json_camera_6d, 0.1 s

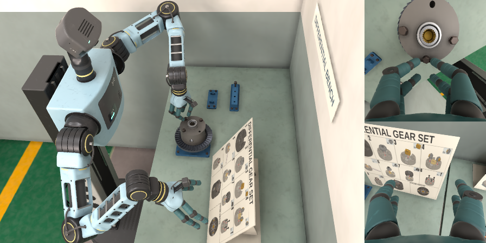R 46 254 1057, 76 36 54, 12 74 -66, 112, tips 18 -66 131, 19 65 131, -19 65 132, -19 -66 131. L 2 -32 1470, 9 66 75, -71 57 -42, 18, tips 19 17 131, 19 -17 132, -19 -17 131, -19 17 131. Base. Camera 1223, -8 -66 -75
{"right": {"position": [0.046, 0.254, 1.057], "rotation": [0.635, -0.572, -0.519, 0.123, 0.739, -0.663], "gripper": 0.112, "thumb": [0.018, -0.066, 0.131], "index": [0.019, 0.065, 0.131], "middle": [-0.019, 0.065, 0.132], "ring": [-0.019, -0.066, 0.131]}, "left": {"position": [0.002, -0.032, 1.470], "rotation": [0.698, 0.497, -0.515, -0.710, 0.568, -0.415], "gripper": 0.018, "thumb": [0.019, 0.017, 0.131], "index": [0.019, -0.017, 0.132], "middle": [-0.019, -0.017, 0.131], "ring": [-0.019, 0.017, 0.131]}, "base": [0.000, 0.000, 0.000]}

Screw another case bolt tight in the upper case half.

{"right": {"position": [0.046, 0.255, 1.057], "rotation": [0.635, -0.572, -0.519, 0.124, 0.738, -0.663], "gripper": 0.111, "thumb": [0.018, -0.066, 0.131], "index": [0.019, 0.065, 0.131], "middle": [-0.019, 0.065, 0.132], "ring": [-0.019, -0.066, 0.131]}, "left": {"position": [-0.004, -0.023, 1.462], "rotation": [0.991, 0.020, -0.134, -0.103, 0.756, -0.646], "gripper": 0.018, "thumb": [0.019, 0.017, 0.131], "index": [0.019, -0.017, 0.131], "middle": [-0.019, -0.017, 0.131], "ring": [-0.019, 0.017, 0.131]}, "base": [0.000, 0.000, 0.000]}
